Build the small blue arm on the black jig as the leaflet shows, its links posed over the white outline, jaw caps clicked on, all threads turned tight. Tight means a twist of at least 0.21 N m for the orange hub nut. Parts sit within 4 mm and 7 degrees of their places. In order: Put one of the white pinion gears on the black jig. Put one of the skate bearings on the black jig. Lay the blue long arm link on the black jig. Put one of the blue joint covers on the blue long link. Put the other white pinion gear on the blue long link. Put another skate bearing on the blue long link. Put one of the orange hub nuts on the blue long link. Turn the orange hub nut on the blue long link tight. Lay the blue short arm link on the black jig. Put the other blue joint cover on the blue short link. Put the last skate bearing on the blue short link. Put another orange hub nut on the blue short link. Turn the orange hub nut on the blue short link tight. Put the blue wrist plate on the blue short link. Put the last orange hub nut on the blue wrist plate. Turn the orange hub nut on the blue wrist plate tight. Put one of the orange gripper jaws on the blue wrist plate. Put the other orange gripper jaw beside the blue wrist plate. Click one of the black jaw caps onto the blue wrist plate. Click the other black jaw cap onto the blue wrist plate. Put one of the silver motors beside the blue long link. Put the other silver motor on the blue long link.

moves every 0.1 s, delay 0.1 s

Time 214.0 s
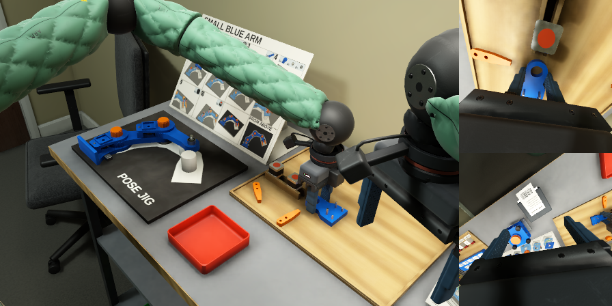C535 R551593332500600500458500591110e574568212 L553662428501600500575500566039e441562471

hold
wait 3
L499495500
L499490500
L498479500
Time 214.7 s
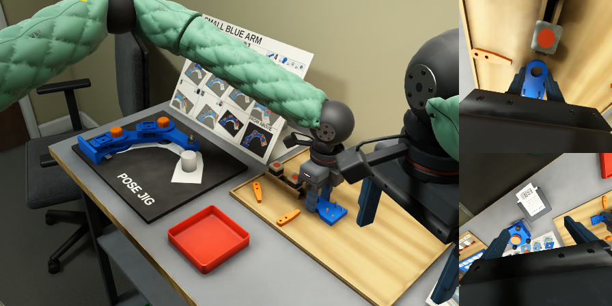C535 R551593332500600500458500591110e574568212 L553661428500600500575500566038e441562471

L496468501e499489498
L489460505500503500500e491483501
L480460510500506500500e482487507
L466468519500510500500e469490514
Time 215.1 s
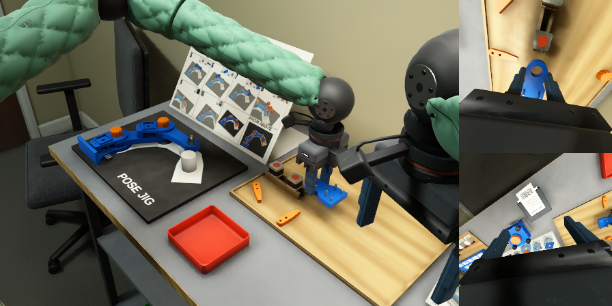C535 R552593332500600500458500591110e574568212 L550648430501600500577499564038e437555472

L455480526500513501500e460497519
L448488530500515501500e453501521
L445496531499516500500e451505520
L444498532500517500500e448507519
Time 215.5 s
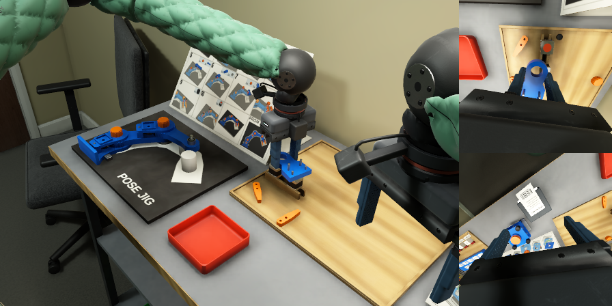C535 R551593332500600500458500591110e574568212 L531640441501600500588500547038e418551480

L444498531500517501500e448507516
L444499531500517501500e448508513
L443500532500517500500e443512512
L446499530500516500500e445513509
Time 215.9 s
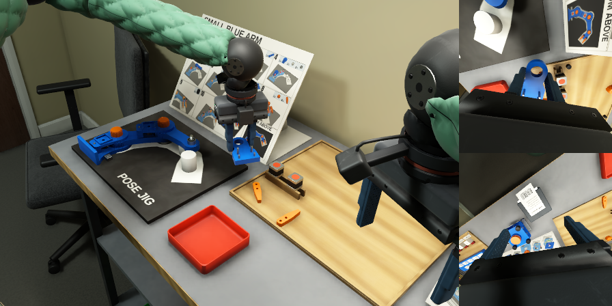C535 R551593332500600500458500591110e574568212 L506640455501600500598500522038e391553488

L447499530500516501500e449510505
L453499527500514501500e454510503
L461499522500511500500e463510501
L473503514500508500500
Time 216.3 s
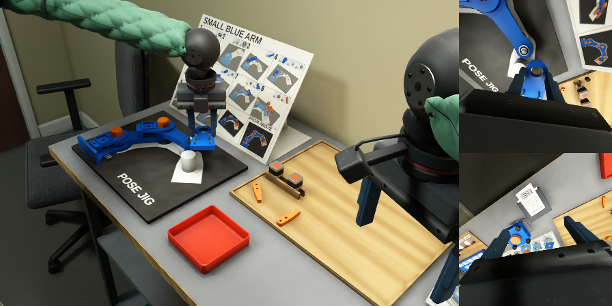C535 R551593332500600500458500591110e574568211 L485640468501600500600499500038e365557490

L483507509501505501500
L491510505501503501500
L497511501500501500500
L499507500
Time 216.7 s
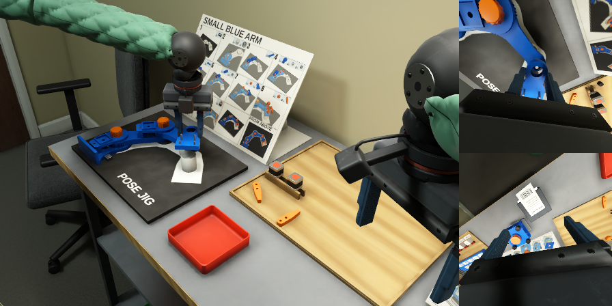C535 R551593332500600500458500591110e574568212 L479644472500600500600500493038e357560490

L499503500
hold
hold
hold
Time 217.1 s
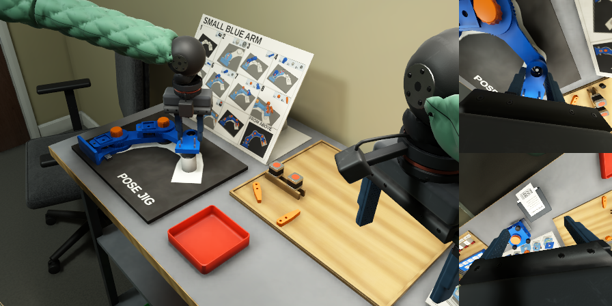C535 R551593332500600500458500591110e574568212 L479646472500600500600500493038e357562491

hold
hold
hold
L499499499
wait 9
L499500500500501500500
L499501500
L499501500499501500500
